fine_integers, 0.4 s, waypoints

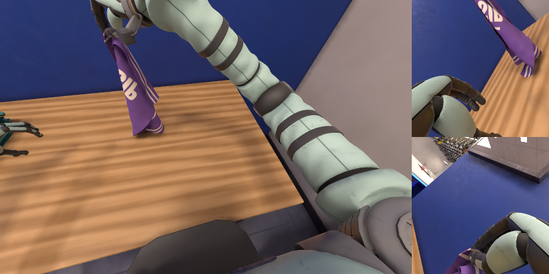R 578 92 1210, 44 43 -79, 56 56 61, 0, tips 13 36 102, 16 47 104, 3 47 104. L 501 398 975, 29 -24 -93, -72 59 -37, 45, tips 12 -11 105, 18 -68 105, 3 -69 105. Base. Head -15 45. Camera 147 -19 1339, 57 -18 -80, -26 -97 4
57836,9219,121019,10630,25437,8676,0,1255,3644,10214,1575,4718,10441,327,4665,10380,50058,39811,97453,-12549,26533,-5153,4518,1233,-1063,10451,1787,-6820,10531,311,-6862,10528,0,0,0,-2621,7855

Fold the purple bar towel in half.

55529,4146,115256,10469,26205,7753,0,1513,5300,9415,1645,3407,9878,369,4144,10113,50065,39798,97451,-12551,26531,-5143,4556,1245,-1034,10452,1785,-6840,10532,314,-6828,10529,1,7,4,-2601,7853
